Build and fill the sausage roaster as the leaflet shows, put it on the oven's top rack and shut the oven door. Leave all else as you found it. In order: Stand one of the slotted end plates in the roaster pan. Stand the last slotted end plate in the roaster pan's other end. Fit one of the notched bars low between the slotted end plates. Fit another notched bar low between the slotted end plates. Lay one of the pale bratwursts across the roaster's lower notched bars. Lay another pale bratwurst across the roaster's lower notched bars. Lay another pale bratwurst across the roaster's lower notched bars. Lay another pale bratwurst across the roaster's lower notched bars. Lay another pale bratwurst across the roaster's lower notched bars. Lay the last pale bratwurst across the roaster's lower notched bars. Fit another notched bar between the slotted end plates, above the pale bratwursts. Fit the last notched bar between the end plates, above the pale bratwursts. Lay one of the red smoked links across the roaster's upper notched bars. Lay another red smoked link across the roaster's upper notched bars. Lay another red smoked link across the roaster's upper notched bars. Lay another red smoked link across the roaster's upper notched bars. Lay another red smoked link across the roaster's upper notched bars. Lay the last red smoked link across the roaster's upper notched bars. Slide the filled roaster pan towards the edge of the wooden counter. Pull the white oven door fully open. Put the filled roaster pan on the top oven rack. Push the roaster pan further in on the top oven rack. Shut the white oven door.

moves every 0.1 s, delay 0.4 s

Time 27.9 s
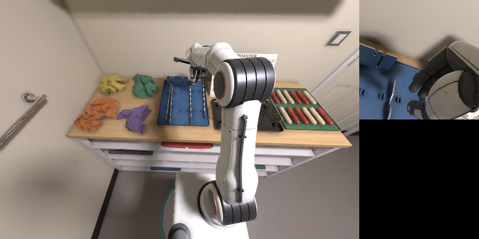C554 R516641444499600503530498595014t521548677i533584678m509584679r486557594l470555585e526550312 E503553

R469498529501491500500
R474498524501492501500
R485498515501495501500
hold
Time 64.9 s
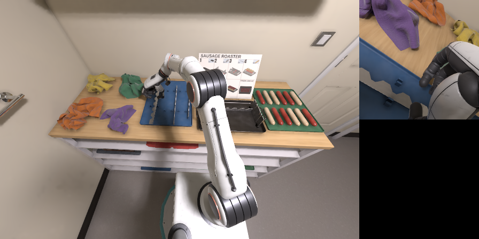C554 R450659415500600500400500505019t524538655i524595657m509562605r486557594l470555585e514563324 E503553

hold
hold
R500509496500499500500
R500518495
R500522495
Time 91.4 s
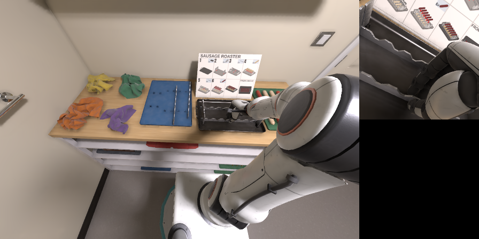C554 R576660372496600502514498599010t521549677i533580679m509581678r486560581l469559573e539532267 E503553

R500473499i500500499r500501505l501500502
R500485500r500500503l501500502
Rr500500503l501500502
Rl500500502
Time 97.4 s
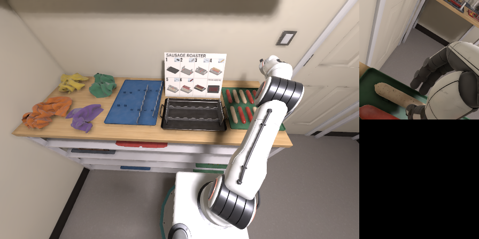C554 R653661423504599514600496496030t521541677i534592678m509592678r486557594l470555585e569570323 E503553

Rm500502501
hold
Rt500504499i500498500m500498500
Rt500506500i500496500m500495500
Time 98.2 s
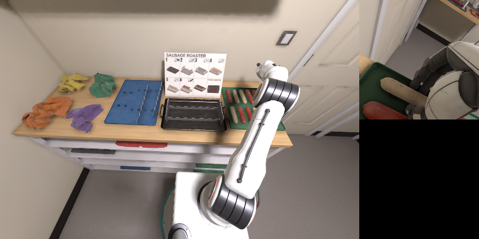C554 R653664425504599514600496496025t521544677i534590678m509590678r486557594l470555585e570572324 E503553

R499498500t501512498i499499499m499495499r500501497l500500498
R499498501t502516496i499497498m499493498r500500496l501500496
R499496499i499494498r500500496
R499486493r500500496l501501496
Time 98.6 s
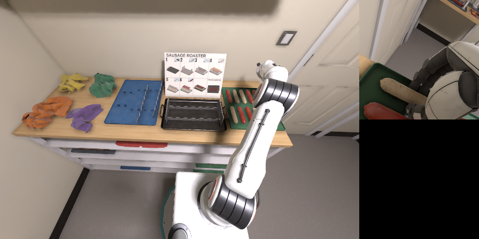C554 R653664425504599514600496496024t521542677i534587678m509589678r486557594l470555585e570573325 E503553

R496474486t501512497m500493497r500500496l501501496
R481472484500500502500r500501496
R464478485500500503500t500512497r500501496l500501497
R453485487500500504500r499501496l500501497
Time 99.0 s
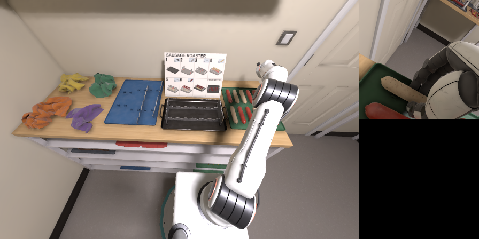C554 R653663425504599514600496496021t521546676i533589678m509588678r486557590l470556581e569571324 E503553

R449488487499500505500
R449489488499500505500r499501497l500501497
R448489489499500505500
R448489489499500505500
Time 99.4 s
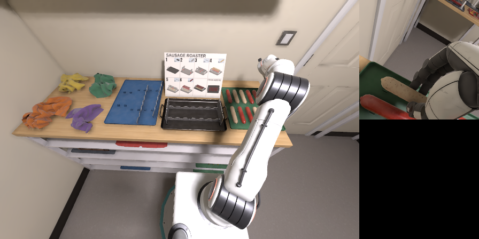C554 R642653419502599515600499496021t521546677i533588678m509588678r486558584l470557576e562558316 E503553

R447490488499500506500r500502498l500501499
R449490488499500506500
R448489489499500506500
R448489489500500506500
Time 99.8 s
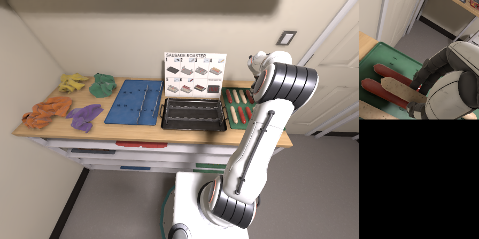C554 R620648414496599515600505496021t521546677i533588678m509588678r486559581l469558573e552549308 E503553

R449490489500500506500
R448490488499499505500
R448491488499499505500
R448493489499500506500
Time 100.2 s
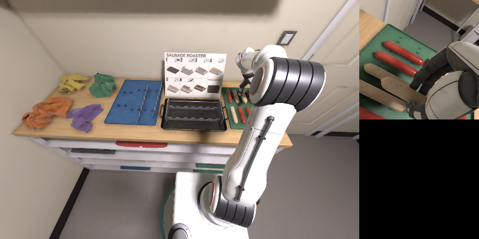C554 R597644410489598516599512495021t521546677i533588678m509588678r486560579l469559572e545543301 E503553

R449496489499500506500
R448498488499499506500
R447499488500499506500
R449502488500500506500
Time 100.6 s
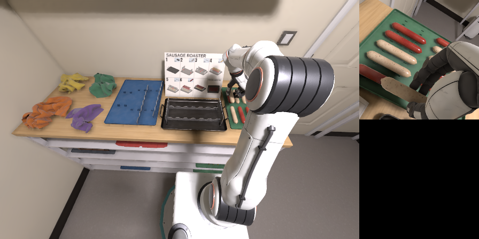C554 R574640405483597516598518496021t521546677i533588678m509588678r486560579l469559572e538539293 E503553

R448504489499500506500
R449506489499500505500
R449507488500500505500
R448508488500499506500
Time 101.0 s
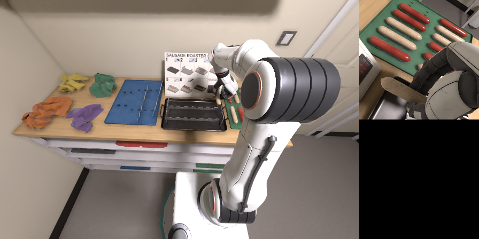C554 R551640400476596516597525496021t521546677i533588678m509588678r486560579l469559572e534536288 E503553

R449508489500499506500
R449509489500500506500
R449508488500500506500
R450508488500499505500
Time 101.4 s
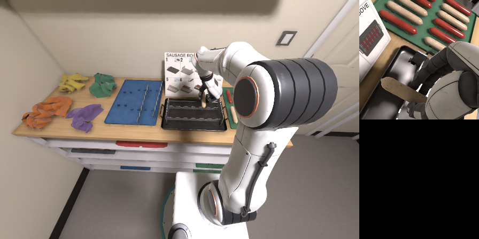C554 R528643396470594517595531495021t521546677i533588678m509588678r486560579l469559572e530536286 E503553

R452508489500499505500
R458507491499499505500
R467505493499500505500
R482502496500500503500
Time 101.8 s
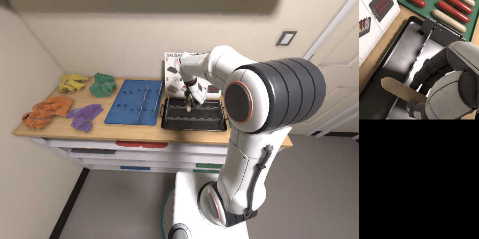C554 R504647391463591517592538495021t521546677i533588678m509588678r486560579l469559572e525536286 E503553

hold
Rt499512497r500501500
hold
hold
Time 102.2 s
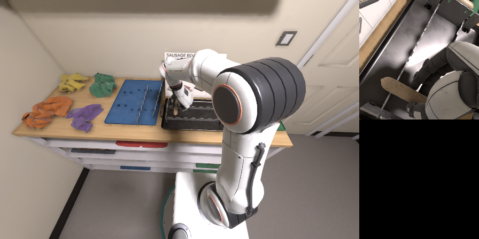C554 R487650388459590517590543495021t521546677i533588678m509588678r486560579l469559572e522537287 E503553

hold
hold
R502499499
hold
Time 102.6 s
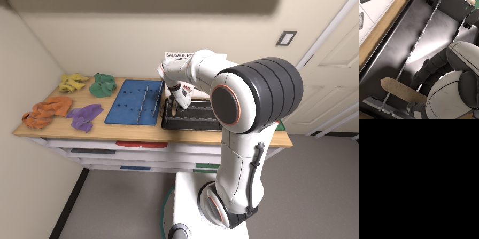C554 R487650388458589516590543496021t520546677i533588678m509588678r486561580l469559572e522537287 E503553

hold
hold
R500510499
R499522499
R499524499500500501500
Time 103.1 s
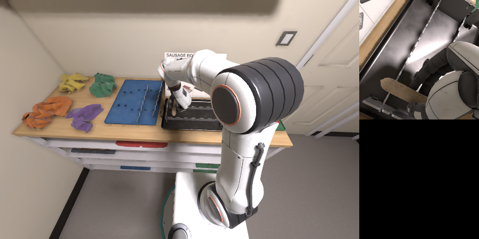C554 R487650388458589516590543496021t520546677i533588678m509588678r486561580l469559572e522537287 E503553

R500518498
R501509498
hold
hold
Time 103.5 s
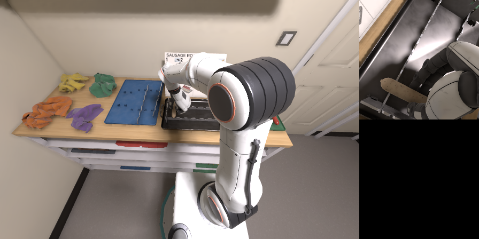C554 R486657388457589516590544496021t520546677i533588678m509588678r486561580l469559572e521538290 E503553

Rt501509498i499496499m500494498
R501498499t500503499i500499499m500498499
R501497499t500499500i500501500m500501500
Rt500499500i500501500m500502500
R501498500t500499500i500502500m500502500
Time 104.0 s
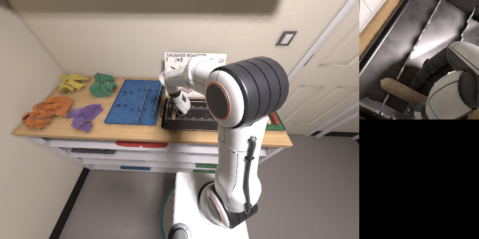C554 R486660387457589516590544496021t520546677i533588678m509588678r486561580l469559572e520539291 E503553

R503496499t500498500i500503500m500502500
R510486497500500499500t500494500i500505500m500505500r500499502l500499502
R520476496499500498500t501495500m500504500r500498506
R534477496499500497500i500502500m500502500r500498505l501497507
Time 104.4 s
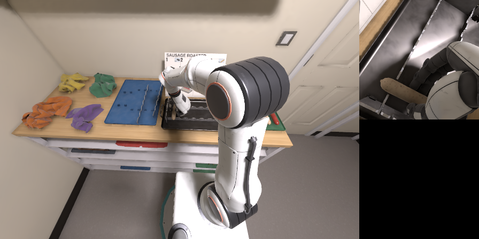C554 R486659388457589516590544496025t520544677i533590678m509591678r486561580l469559572e521538291 E503553

R546483497498499495500r500498509l501499504
R551487498498500494500l501498507
R552487498498500493500r500499506l501499506
R552487498498500493500l501498504
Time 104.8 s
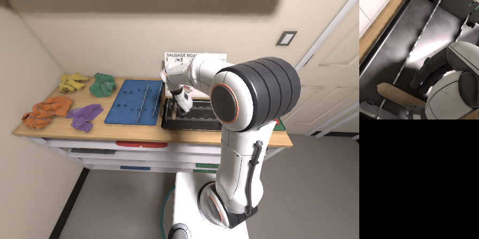C554 R495651387460590516591541495035t521538677i533594678m509595678r486559585l469557576e524536286 E503553

R551487498498500493500r500500502l500500502
R552487498498500493500l500500501
R551488497498500492500
R551490498498500492500
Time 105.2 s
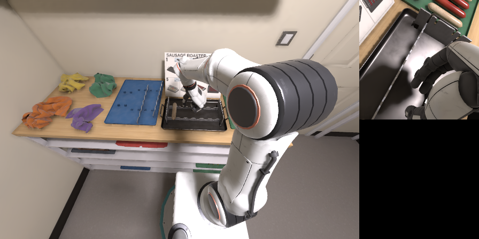C554 R515647386466593513594534495035t521538677i533594678m509595678r486557592l470555583e529534281 E503553

R552491498498501492500
R553494498499501493500
R553497498499500493500
R552501497498500492500
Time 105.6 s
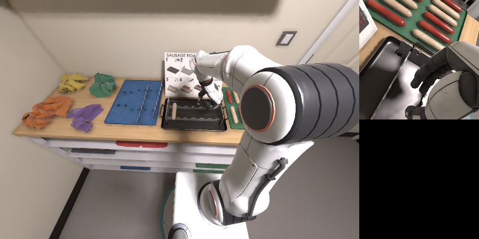C554 R538641385476596510597525495035t521538677i533594678m509595678r486557593l470555584e533534279 E503553

R552503498498500492500
R553506498498500492500
R552508498499500492500
R551509498499500492500
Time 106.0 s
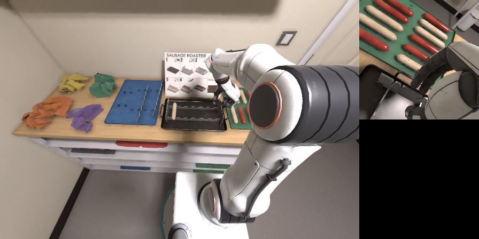C554 R564639384486599507599515494035t521538677i533594678m509595678r486557593l470555584e535534280 E503553

R551510498499500492500
R551511498499501492500
R552511498499501492500
R552511498499500493500
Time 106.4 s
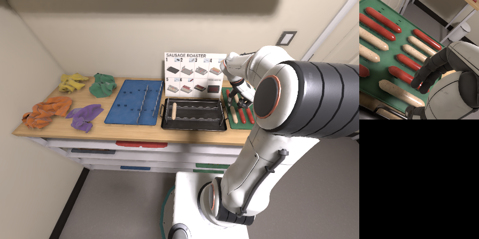C554 R585642383494600505600506495035t521538677i533594678m509595678r486557593l470555584e539535284 E503553

R550511498499500493500
R551510498499500492500
R549510498499500492500
R543509498499500493500
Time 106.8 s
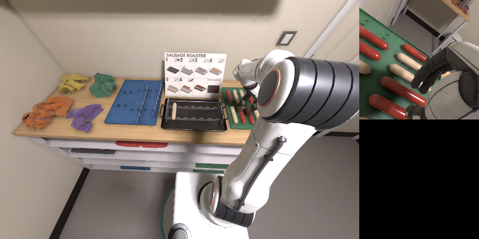C554 R611648382505600502600495495035t521538677i533594678m509595678r486557593l470555584e545538290 E503553

R533507498499500494500
R517503499
R505501499
hold
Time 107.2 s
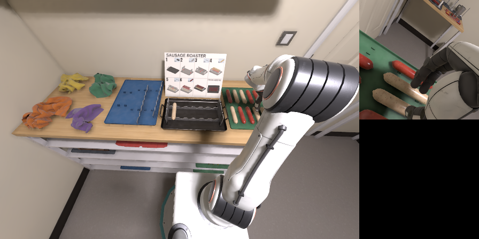C554 R630652382513599499599487495035t521538677i533594678m509595678r486557593l470555584e552542297 E503553

hold
hold
hold
R499500499
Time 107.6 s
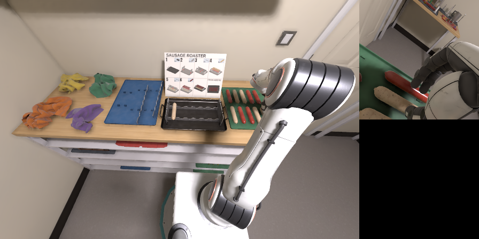C554 R638653381517599499598483495035t521538677i533594678m509595678r486557593l470555584e554543298 E503553

R498500499
hold
hold
hold
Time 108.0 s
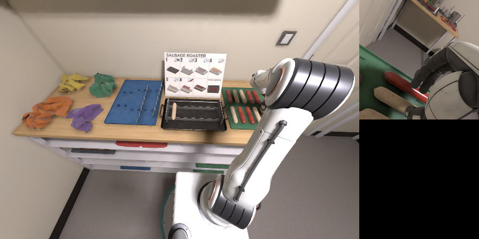C554 R637653381517599499598483495035t521538677i533594678m509595678r486557593l470555584e554543298 E503553

R500510498500500502500t500502499m500499499
R500521498501500503500t501506499i500499500m499497499r500500499l501500499
R500524499t500502500m500498500r500500501l501500500
R500519499t500501500m500499500r499500500
R499510499500500500500t500505499i500497500m500498500r500500497l500501498
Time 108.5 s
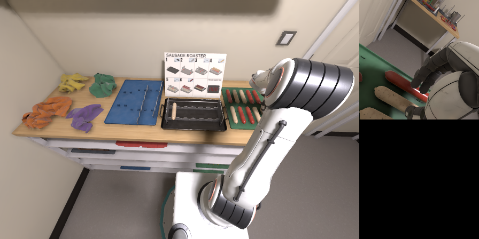C554 R637654381517599499598483495035t521538677i533594678m509595678r486557593l470555584e554544299 E503553

R499503499t500499500i500501500m499500500r499500500l500500501
Rt500496501i500499500m500500501r500500501l500500501
Rt500494501
Rt500494501
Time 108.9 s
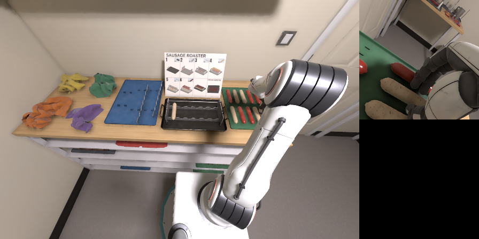C554 R637664381514599499599486495027t522544676i533593678m509592677r486557593l470556584e556546302 E503553

Rt500494501
Rt500498501i500499500m500497499
Rt500502501i500496501m500494500
R499500500t500503501
